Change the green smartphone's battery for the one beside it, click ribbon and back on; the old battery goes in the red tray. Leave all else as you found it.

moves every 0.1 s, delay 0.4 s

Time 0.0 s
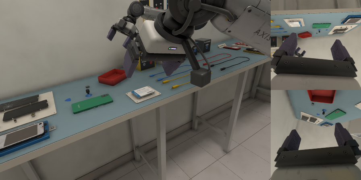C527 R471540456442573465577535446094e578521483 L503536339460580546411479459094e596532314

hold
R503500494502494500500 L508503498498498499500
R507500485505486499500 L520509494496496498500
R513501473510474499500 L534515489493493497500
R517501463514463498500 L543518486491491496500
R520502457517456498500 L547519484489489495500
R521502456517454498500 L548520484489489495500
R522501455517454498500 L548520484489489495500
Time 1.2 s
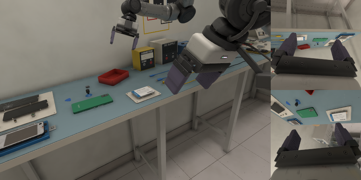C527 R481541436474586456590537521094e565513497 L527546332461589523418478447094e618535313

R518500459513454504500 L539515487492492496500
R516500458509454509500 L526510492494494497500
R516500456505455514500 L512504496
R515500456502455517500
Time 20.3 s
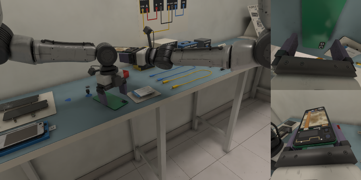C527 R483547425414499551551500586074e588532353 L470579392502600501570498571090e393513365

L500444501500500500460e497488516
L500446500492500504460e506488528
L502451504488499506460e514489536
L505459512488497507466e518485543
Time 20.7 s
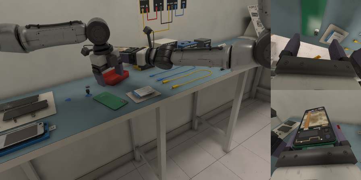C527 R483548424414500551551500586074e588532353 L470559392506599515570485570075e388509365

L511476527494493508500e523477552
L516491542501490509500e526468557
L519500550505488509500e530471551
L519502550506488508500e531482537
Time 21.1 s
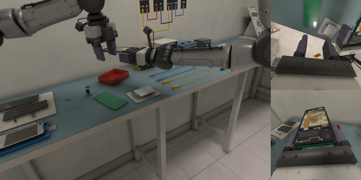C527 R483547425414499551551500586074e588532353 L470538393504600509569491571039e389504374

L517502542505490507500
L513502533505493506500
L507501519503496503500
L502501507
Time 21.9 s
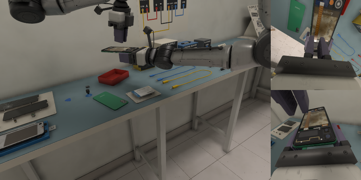C527 R483547425414499551551500586074e588532353 L480533421482598510551500586014e408491403

L500509500
L500515500
L500518500
L500517500
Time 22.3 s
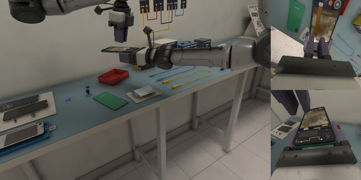C527 R483547425414499551551500586074e588532353 L480533422482598511551500586014e408491403

L500512500
L500507500500500499500
L500504500
hold
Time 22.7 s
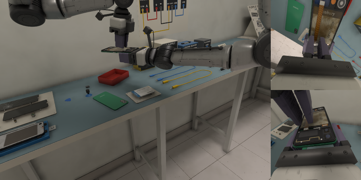C527 R483547425414500551551500586074e588532353 L480539422482598511551500586014e408494401

hold
L500501500500500500486
hold
hold
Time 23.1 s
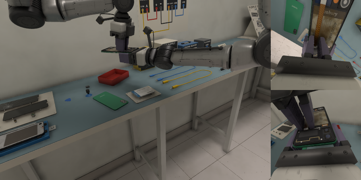C527 R483548425414500551551500586074e588532353 L480541421483598511551500586014e408495400

hold
hold
hold
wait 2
L500500500
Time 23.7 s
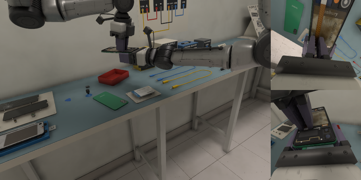C527 R483548425414500551551500586074e588532353 L480541421483598510551500586009e408495400

L500498500
L500495501
L500492501e500494504
L500490501
L501487500
L501483500
L500484500499500500500
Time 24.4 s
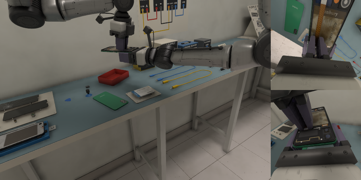C527 R483547425414499551551500586074e588532353 L480541421483598510551500586009e408495400

L499487501
L500489500
hold
hold
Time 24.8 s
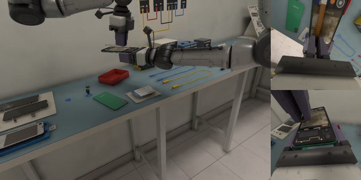C527 R483547424414499551551500586074e588532353 L481535421483598511551499586009e408493402

L500500500
hold
L499500498
L495500491500502500500
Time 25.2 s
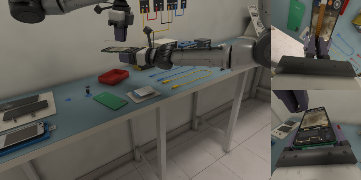C527 R483547425414499551551500586074e588532353 L480532421483598510551500586009e408491403

L490500480500505500500
L482500467500508500500e479500488
L477501457500510500500e474499484
L475501452500511500500
L476503453500511500500
L481514463500509500500
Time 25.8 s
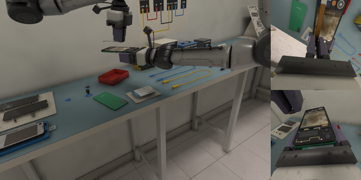C527 R483547425414500551551500586074e588532353 L479532418483598511553500585009e406491401

L487527475499506501500
L494542487e494513483
L499551496500501500500e499514485
L500555500e501516486
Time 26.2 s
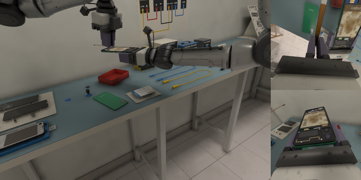C527 R483547425414499551551500586074e588532353 L470532399485598514565499576009e395492393

L499556500e504517486
L500555500e506517487
L500553501e508516489
L500548500e509515491
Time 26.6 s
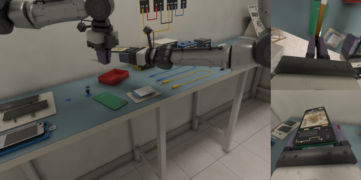C527 R483547425414499551551500586074e588532353 L466547392485598514569500572009e392497386

L500541500e509514492
L501532500e508511494
L500524500e506508496
L500515500
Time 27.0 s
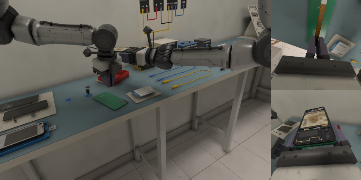C527 R483547425414499551551500586074e588532353 L466570393485598514570500572009e394504381

L500508500500500500511
hold
hold
hold
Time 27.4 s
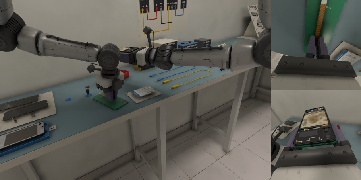C527 R483547425414499551551500586074e588532353 L466584392485598514570500572009e398508378

hold
hold
hold
hold
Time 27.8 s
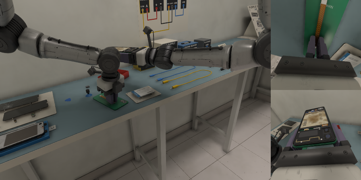C527 R483547425414499551551500586074e588532353 L466586392485598514570500572011e398509378

L500492500
L500481500
L500466501501500498500e488487504
L501455501502501495540e483483504
L501447502504501490540e476479501
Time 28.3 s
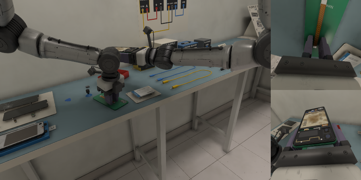C527 R483547425414499551551500586074e588532353 L466586392485598514570500572020e398509378

L502445501505501487540e473478497
L502443501505501489540e477478499
L502443501503501494540e487479506
L500444501498500504540e502482521
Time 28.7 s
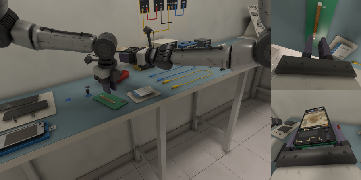C527 R483547425414499551551500586074e588532353 L467569393492598517570493571022e391503379

L499447503494498512540e515484533
L503458513493496512536
L507473526493494507500
L512489540493492500500
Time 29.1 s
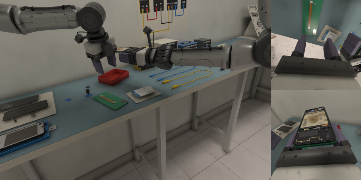C527 R483547424414499551551500586074e588532353 L467548393502598522570483570054e385496379

L515498549493490495500
L518502553494490493500e513495514
L518503552495490493500e515496515
L515503545496491494500
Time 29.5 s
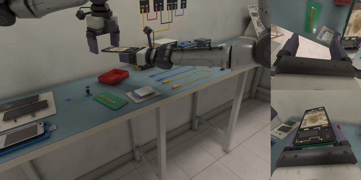C527 R483547425414499551551500586074e588532353 L468533400489599511566499575090e391490391

L511502535497493495500
L507501520498496497500
L503501508
hold
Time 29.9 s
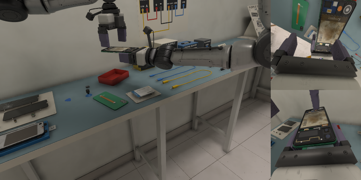C527 R483547425414499551551500586074e588532353 L475534421497600502555500584094e397488397

hold
L500500500
hold
L500501500
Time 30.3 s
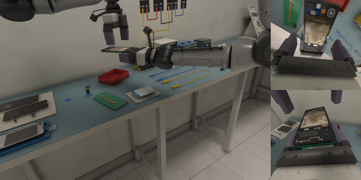C527 R483547424414499551551500586074e588532353 L477535428500600499550500586094e400489400

L500506500
L500512500
L500518500
L500520500
L500515500
L500508500
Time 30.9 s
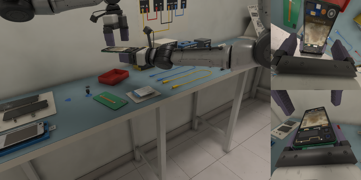C527 R483547425414499551551500586074e588532353 L477537428500600499550500586094e401490399

L500503501
hold
L500500500
L500500500500500500466
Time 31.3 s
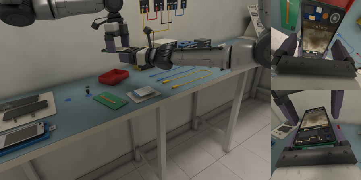C527 R483547424414500551551500586074e588532353 L477543428500600499551500586094e401492398

hold
L500500500
hold
hold
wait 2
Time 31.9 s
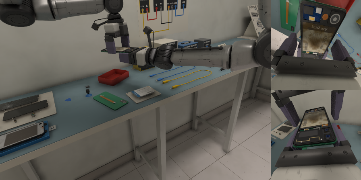C527 R483547425414499551551500586074e588532353 L477543428500600499550500586094e401493398

hold
hold
hold
R500500500500500500520
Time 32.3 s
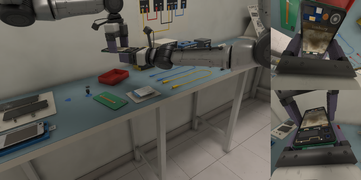C527 R483547425414500551551500586074e588532353 L477543428500600499551500586074e401493398

hold
hold
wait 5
R502501499
R505503497
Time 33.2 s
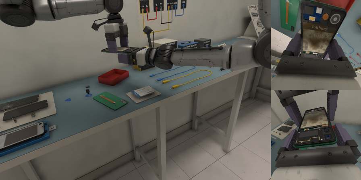C527 R483547425414499551551500586094e588532353 L477543428500600499550500586074e401493398

R514505491500500499500
R525505484
R534503480500499498500
R538500480501498495500 L500500499
R533496488502496489500 L495504495500501500500
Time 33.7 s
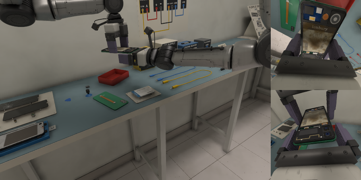C527 R485548424414500551551500586094e588532352 L477543428500600499551500586074e401493398

R524493499504492481500 L488510487500503500500
R516490510505490475500 L480517478500504500500e479502482
R514490515506490473500e548457603 L474521472500504500500e474503476
R515491514505491472500e531455592 L470525468500505500500e472504472
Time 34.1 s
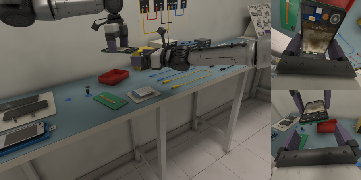C527 R499549416413504550550497587094e599527345 L477543428500600499551500586074e401493398

R515492511505490470500e519457576 L468528463500505500500e471505468
R516491513505489469500e510459564 L467528463500506500500e472503467
R516490515505488470500 L468527464500506500500e473501466
R517489514505488470500 L467528463500506500500e475500465
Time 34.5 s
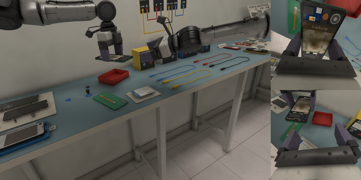C527 R505545420413530540534476591094e620513375 L469551419500600500555500583074e394494391

R517489514505489470500 L467528463500505500500e477498465
R517488514505489470500 L467528463500505500500e479497466
R516488515506489470500 L468528464500505500500
R516487515506489470500 L473529469500505500500
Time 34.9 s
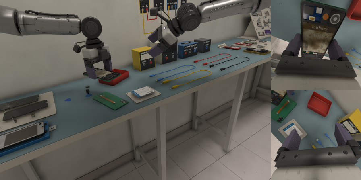C527 R512541425428561532506459591094e625497403 L456562403500600500562500578074e383495377

R516487516505489470500 L481531478
R516487516505490472500 L490530489500502500500
R512489513504492478500 L496527496
R507493508503495486500 L499521499
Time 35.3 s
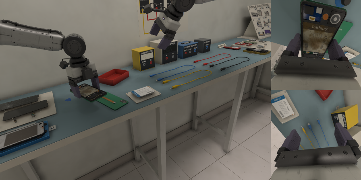C527 R521536432459586530470456585094e621484421 L442576387501600500568500573074e373494360

R503497504501498493500 L500513499
L500505501500500500518e503501504
R499500501500500500500
hold
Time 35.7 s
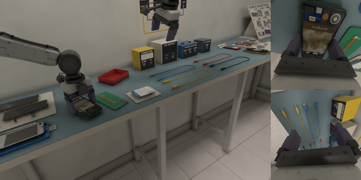C527 R526532437483593531449464578094e615480428 L439586384501600500570500572074e374497357

hold
L500501500
hold
hold
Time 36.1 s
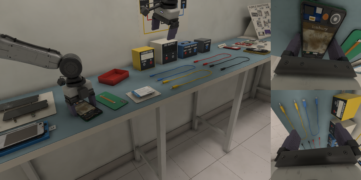C527 R526531437486594532446466577094e614479430 L439588384500600500570500572083e375498358

hold
L499493499
L499484500
L499473505501501500500
L499469513503502501460
L498474528507504502460e495487511
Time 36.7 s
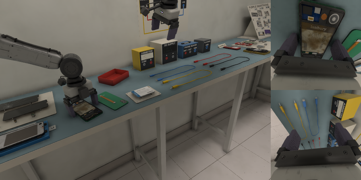C527 R526531438486594532447465577094e614479430 L439588384500600500570500572092e375498358

L497482542511505504460e501491518
L496489553513506508460e508497524
L496493553514507513460e514502526
L496495545512506514464
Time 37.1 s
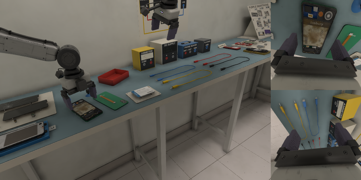C527 R526531437486594532447465577094e614479430 L439579386500600502571499571092e372494358

L497497533509504512500
L497499518505502507500
L499500506502501503500
L499500500
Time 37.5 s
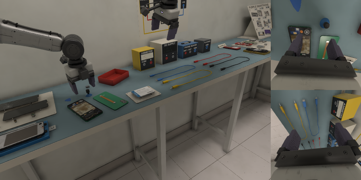C527 R526531437486594532447465577094e614479430 L437574405490598518577496564063e375493367

hold
hold
hold
L500504500
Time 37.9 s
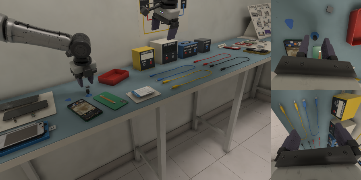C527 R526531437486594532447465577094e614479430 L436573414479594527579500561036e378494371

L500509500
L501517500
L500521500
L500522500e508508502
L500519500
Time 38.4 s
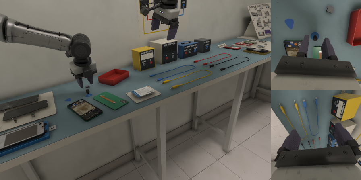C527 R526531437486594532447465577094e614479430 L436574414479594527579500561036e378494371

L500513501
L500507500
L500503500
hold
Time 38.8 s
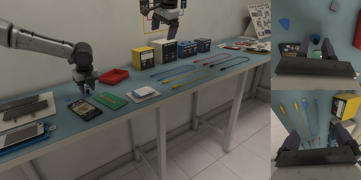C527 R526531437486594532447465577094e614479430 L436582414479594527579500561036e381497371

L500500500
L500499500500500500464
hold
L500500500
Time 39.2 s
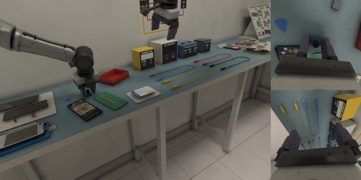C527 R526531437486594532447465577094e614479430 L436585414479594527579500561036e382499371

hold
hold
hold
hold
hold
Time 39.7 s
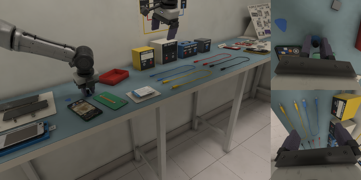C527 R526531437486594532447465577094e614479430 L436585414479594527579500561018e382499371

hold
L500493500
L500485499
L500479492500505500500
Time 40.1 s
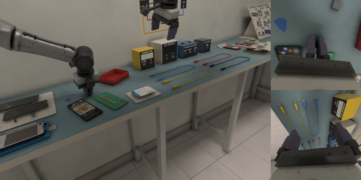C527 R526531437486594532447465577094e614479430 L436585414479594527579500561009e382499371

L500478482500512500500
L502484468500520500500e482486488
L503492458500526500500e482487485
L503498452500529500500e483490481
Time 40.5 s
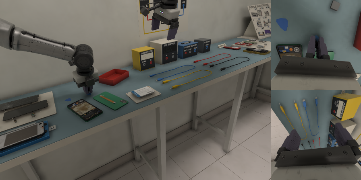C527 R526531437486594532447465577094e614479430 L436582414480594527579500561009e381498371

L503500454500529500500e485492480
L503501462500524500500e489494484
L502501474499516500500
L501501487499508500500
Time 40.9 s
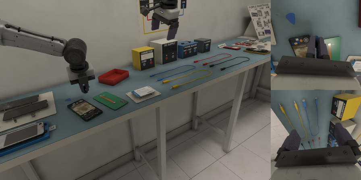C527 R526531438486594532447465577094e614479430 L437576402487594531592500539009e375493366

hold
hold
L500500500500500500500
hold
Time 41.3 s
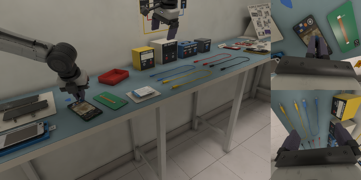C527 R526531437486594532447465577094e614479430 L438576387498594534600500506009e370490360

hold
L500507500
L499514499
L499519499
L499518499
L500513499
L500508499
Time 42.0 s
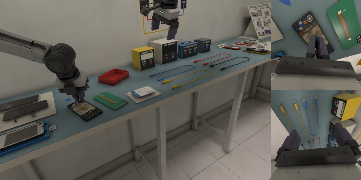C527 R526531437486594532447465577094e614479430 L438577386499594533600500504009e370490359

L500504500
hold
hold
L500502500
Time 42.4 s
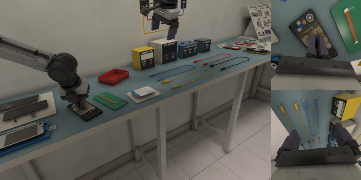C527 R526531437486594532447465577094e614479430 L438583385499594534600500504009e372494359

L500498500
L500488500e496493502
L500478501e493488502
L501470506e493485504
L504470513500499500500e496487508
